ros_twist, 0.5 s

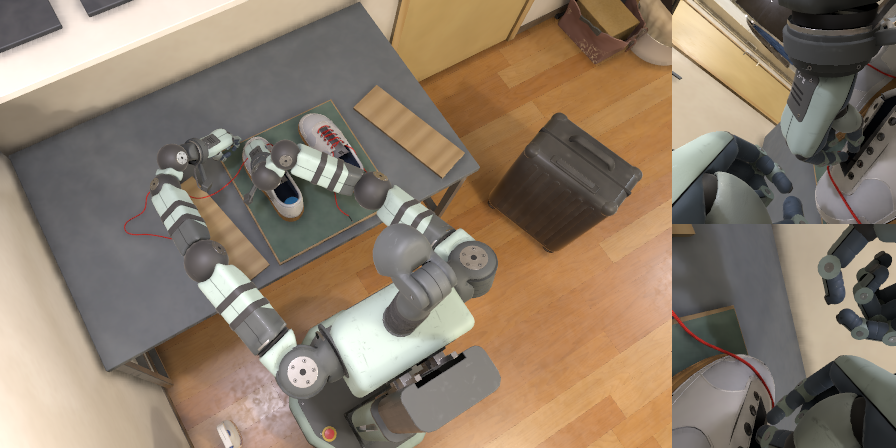R 626 13 862, 13 -41 -91, 99 13 8, 0, tips 13 31 103, 14 47 104, 5 37 61, -8 34 55. L 658 86 914, 5 -31 -95, -26 91 -31, 0, tips 15 -30 91, 16 -48 92, 5 -36 63, -8 -34 56. Base. Camera -30 280 2260, 27 -23 -94, -51 -86 6

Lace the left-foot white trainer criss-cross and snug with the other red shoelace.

right_twist: {linear: {x: 0.001, y: -0.007, z: -0.034}, angular: {x: -0.16, y: -0.01, z: 0.04}}
right_gripper: {position: 0.002}
right_thumb: {thumb_x: 0.000, thumb_y: 0.001, thumb_z: -0.001}
right_index: {index_x: 0.000, index_y: 0.000, index_z: -0.001}
right_middle: {middle_x: 0.000, middle_y: 0.000, middle_z: 0.000}
right_ring: {ring_x: 0.000, ring_y: -0.002, ring_z: -0.001}
left_twist: {linear: {x: 0.000, y: 0.001, z: 0.000}, angular: {x: 0.00, y: 0.00, z: 0.00}}
left_gripper: {position: 0.000}
left_thumb: {thumb_x: 0.000, thumb_y: 0.000, thumb_z: 0.000}
left_index: {index_x: 0.000, index_y: 0.000, index_z: 0.000}
left_middle: {middle_x: 0.000, middle_y: 0.000, middle_z: 0.000}
left_ring: {ring_x: 0.000, ring_y: 0.000, ring_z: 0.000}
cmd_vel: {linear: {x: 0.000, y: 0.000}, angular: {z: 0.000}}
